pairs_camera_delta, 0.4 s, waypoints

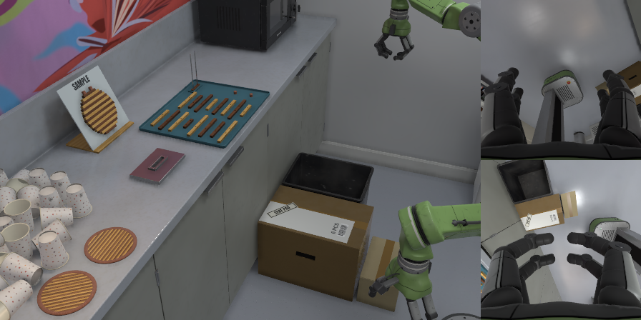R 550 -370 1837, 3 83 56, 82 29 -48, 18, tips 18 -17 131, 18 17 131, -18 17 131, -18 -17 130. L 346 330 1094, 3 83 56, -43 -50 75, 126, tips 18 74 147, 18 -74 147, -18 -74 147, -18 74 147. Base. Camera 940, -3 -83 -56

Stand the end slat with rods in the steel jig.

R: position x=-1 y=+0 z=+1 rotation rx=+0.0 ry=+0.0 rz=+0.0 grip=+1 thumb thumb_x=+0 thumb_y=-1 thumb_z=+0 index index_x=+0 index_y=+0 index_z=-1 middle middle_x=+0 middle_y=+0 middle_z=-1 ring ring_x=+0 ring_y=+0 ring_z=+0 | L: position x=-1 y=+0 z=+1 rotation rx=+0.0 ry=+0.0 rz=+0.0 | base forward=+27 left=+1 turn_left=+0.5
